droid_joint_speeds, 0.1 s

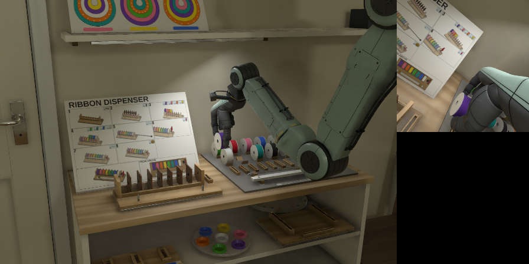R joints 3 17 110 -10 -91 13, 653 -49 132, 0 0 -100, 94 -33 0, 34, tips 20 19 149, 20 91 150, 8 54 75, -13 52 67. Torso joints 672. Base. Camera -320 851 542, 74 -61 -28, -64 -77 0

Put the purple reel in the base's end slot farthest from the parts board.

[-0.51, 0.06, -0.09, -0.30, -0.06, 0.41, 0.84, 0.000, 0.000, 0.000, 0.000, 0.000, 0.000, 0.000, 0.000, 0.000, 0.000, 0.000, 0.000, 0.000, 0.000, 0.000, 0.00]
